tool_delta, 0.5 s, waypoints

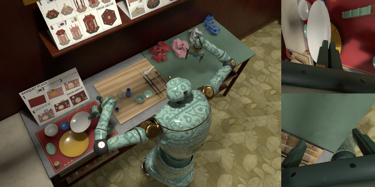R 461 1394 1213, -1 100 1, 97 1 -23, 99. L -298 1460 719, -68 72 -15, 71 69 12, 3. Base. Camera 1627, 3 84 54, 100 -3 0

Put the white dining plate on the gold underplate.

R500500500 L402472600500478478497 B500500500
